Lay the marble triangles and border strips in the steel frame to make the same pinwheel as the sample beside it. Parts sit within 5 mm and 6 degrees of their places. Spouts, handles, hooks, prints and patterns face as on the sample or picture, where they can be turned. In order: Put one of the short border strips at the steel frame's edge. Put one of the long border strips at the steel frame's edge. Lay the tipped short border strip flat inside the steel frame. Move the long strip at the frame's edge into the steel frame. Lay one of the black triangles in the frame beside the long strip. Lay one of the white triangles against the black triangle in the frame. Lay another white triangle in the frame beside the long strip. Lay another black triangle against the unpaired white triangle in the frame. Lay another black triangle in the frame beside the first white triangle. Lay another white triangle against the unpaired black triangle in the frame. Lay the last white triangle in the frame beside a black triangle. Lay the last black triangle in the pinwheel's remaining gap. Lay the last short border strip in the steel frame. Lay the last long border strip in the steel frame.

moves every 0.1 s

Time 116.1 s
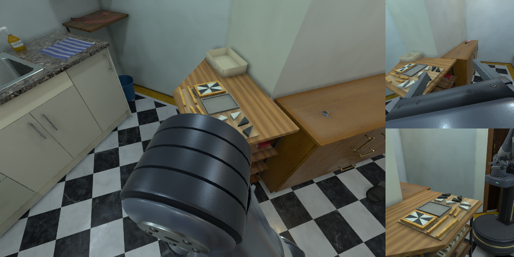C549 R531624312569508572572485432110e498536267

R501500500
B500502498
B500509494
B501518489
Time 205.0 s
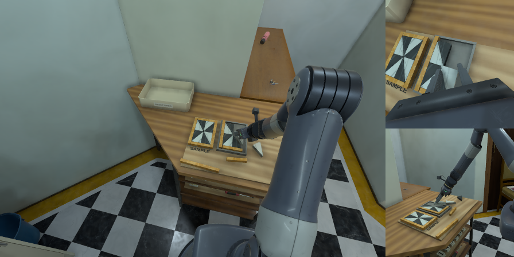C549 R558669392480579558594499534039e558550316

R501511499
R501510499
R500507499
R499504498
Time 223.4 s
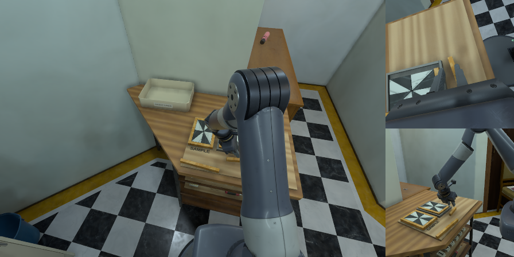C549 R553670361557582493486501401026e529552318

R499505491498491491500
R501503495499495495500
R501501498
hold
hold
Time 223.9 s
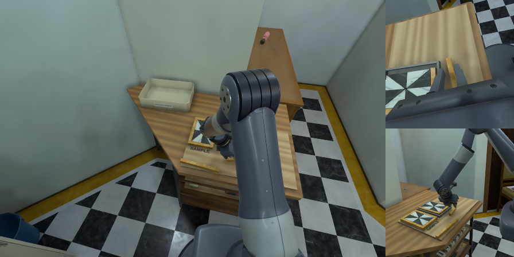C549 R552671360562578496492501400026e526553319

R501506500
R502513500500499500500
R502514500
R501511499
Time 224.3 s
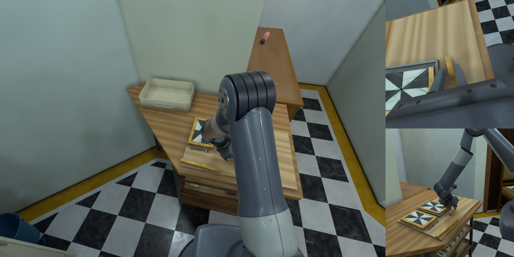C549 R553675360563578496493500400026e525556321

R500507499
R500504499
hold
hold
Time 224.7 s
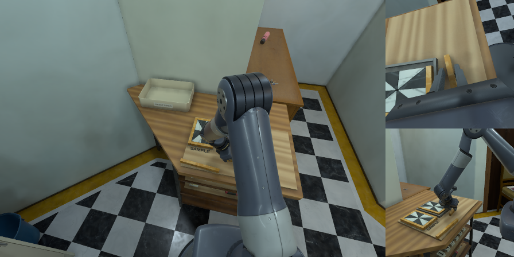C549 R553678360563578496493500400026e525558323

R501499499500500500481
hold
hold
hold
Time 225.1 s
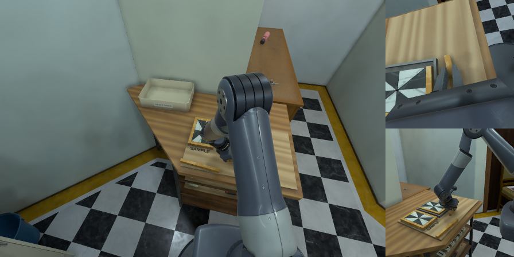C549 R553678360563578496493500400014e525558323

hold
hold
R500493500
R500486500
R500481500502496502500
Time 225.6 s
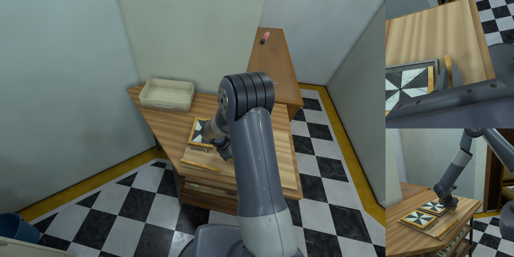C549 R553676360563578496493500400014e525556321

R500480501503492504500
R500483503502488505500
R500488505501485505500
R501493506501483505500
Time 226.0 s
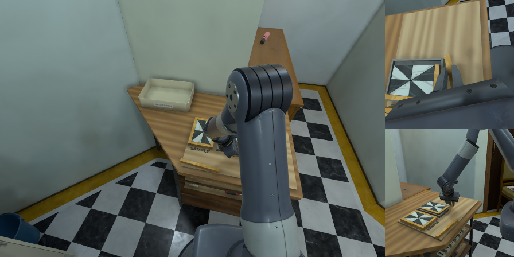C549 R552668362557582508510503401014e528548314

R501496507501483505500
R500497508502484504500
R500497509502484504500
R501497510502484503500
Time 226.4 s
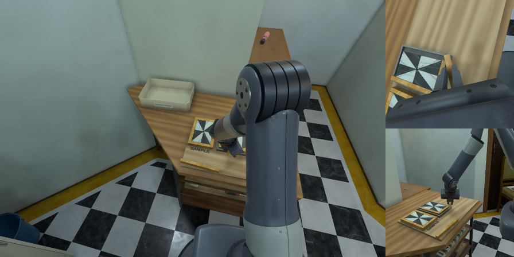C549 R552667365547585524534507406014e531544310

R501497511503484503500
R501497512503484503500
R501497512503484503500
R501497514504485502500
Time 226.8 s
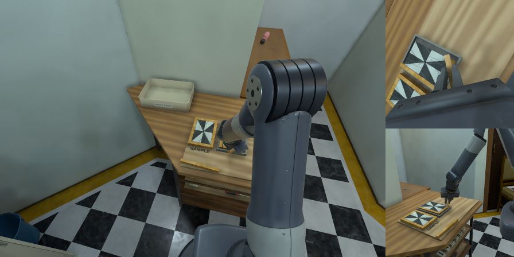C549 R552666370538585535553511416014e535542308

R501497515504485502500
R502497515504485502500
R502496515504485502500
R501497514504485502500
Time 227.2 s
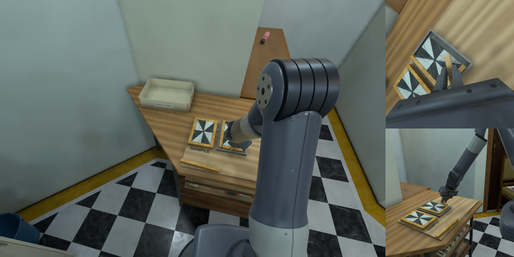C549 R553665377525584549572518433014e539542308

R501497515504485502500
R501497514503485502500
R501497513502486502500
R501498513502486502500
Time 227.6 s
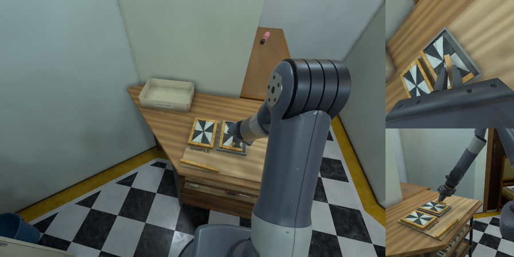C549 R553664383512582556583522449014e544543309

R501498514502485501500
R500498514502485501500
R501497514503486501500
R501498513503486501500
